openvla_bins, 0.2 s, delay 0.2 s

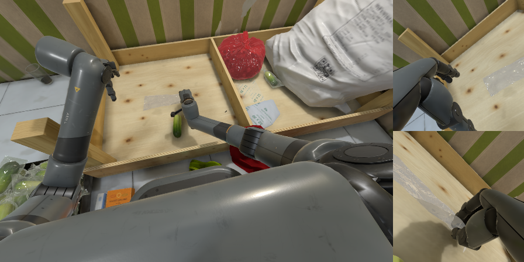R -70 -177 896, 0 11 99, -23 -97 10, 0, tips 17 42 121, 24 56 124, 6 56 124, -13 52 121. L -309 -170 562, 0 46 89, 22 87 -45, 96, tips 17 13 122, 29 -106 123, 6 -107 125, -18 -107 121. Camera 764, 0 -46 -89

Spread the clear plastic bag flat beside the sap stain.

128 129 127 127 128 127 0 128 128 128 128 128 128 128 128 128 128 128 128 128 128 128 128 128 128 255 128 128 128 128 128 128 128 128 128 128 128 128
